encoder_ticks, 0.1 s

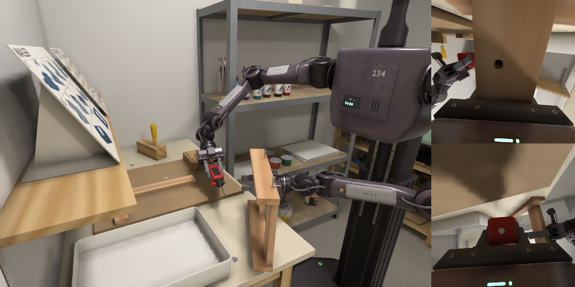R joints 80 66 -119 76 -19 53 -134, 507 -304 99, 15 82 -56, -97 22 7, 42. L joints 6 7 -69 87 39 1 10, 462 -160 129, 86 -50 0, 50 86 1, 59. Torso joints 787. Base. Camera 890 482 574, -41 -84 -36, -90 44 -1
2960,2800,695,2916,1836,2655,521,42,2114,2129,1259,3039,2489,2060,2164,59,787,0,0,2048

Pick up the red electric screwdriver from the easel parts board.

3003,2851,726,3004,1757,2604,640,32,2116,2131,1255,3044,2491,2051,2147,49,787,0,0,2048
